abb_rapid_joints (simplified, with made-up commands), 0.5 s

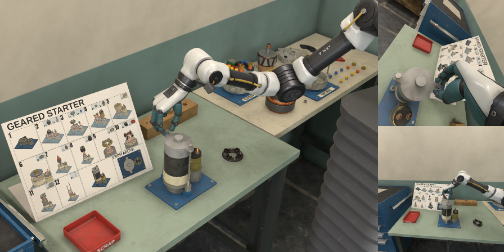R joints 24 27 90 26 -77 1, 550 -403 206, 0 -1 -100, 100 -3 0, 15, tips 15 32 124, 23 62 125, 6 62 125, -10 41 65, -22 39 58. Torso joints 449. Base. Camera 1197 760 1107, -44 -71 -56, -86 50 5
MoveAbsJ [24.0,27.3,89.6,25.9,-76.5,0.9], v10, fine, tool0;
g_MoveTo 14.8;
Set_thumb [15.4,31.9,124.1];
Set_index [23.4,61.7,125.5];
Set_middle [6.1,61.8,124.9];
Set_ring [-9.8,41.4,64.8];
Set_little [-21.6,39.3,58.4];
Set_torso [448.9];
Set_base [0.0,0.0,0.0];

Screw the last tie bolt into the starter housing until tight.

MoveAbsJ [41.2,31.7,63.9,57.9,-91.5,-62.0], v300, fine, tool0;
Set_thumb [15.5,32.6,124.1];
Set_middle [6.1,61.9,124.9];
Set_ring [-9.8,40.3,65.2];
Set_little [-20.8,39.4,59.6];
Set_base [-0.1,0.0,0.0];
